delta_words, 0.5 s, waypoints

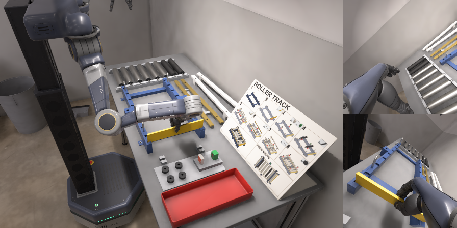R 14 700 797, -3 100 3, -34 -4 94, 3, tips 15 39 124, 23 56 125, 6 57 124, -10 43 56, -22 42 51. L -304 354 1489, 0 100 0, -93 0 -36, 96, tips 15 12 123, 21 -106 124, 4 -106 125, -13 -107 122, -28 -104 102. Base. Camera 794, -1 61 79, 100 1 0

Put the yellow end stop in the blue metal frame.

R left 4 down 1 away 2 close 3t505522491i499488496m500492497r500500500l501500500 L right 0 tipaway 0 B500500500
